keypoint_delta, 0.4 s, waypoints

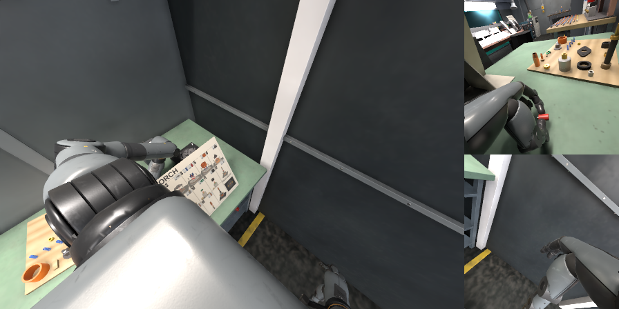R 308 713 -16, 0 100 1, 64 -1 77, 96, tips 17 -13 122, 29 106 123, 6 107 125, -18 107 121. L -429 730 406, -37 92 8, 4 -7 100, 1, tips 17 -32 107, 25 -55 109, 6 -44 68, -13 -41 60. Base. Head 40 52. Camera 1547, 0 78 62, 100 0 0

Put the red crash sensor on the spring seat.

R500500500t500500500i500500500m500500500r500500500 L500417501501500495501500504t501497499i500502499m500500499r500500500
